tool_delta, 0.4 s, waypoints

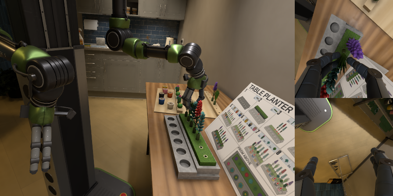R -281 334 344, -9 93 -35, 62 -22 -76, 126, tips 0 -75 146, 12 74 147, -12 74 147. L 224 315 665, -5 100 -3, 91 5 42, 15, tips 0 16 145, 12 -17 146, -12 -17 146. Base. Camera 453, 3 40 92, 100 -6 0

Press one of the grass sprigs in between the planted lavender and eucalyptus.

R500500500500500501500i500500500m500500500 L500501512500500500485t500480492i500520491m500520491 B500500500
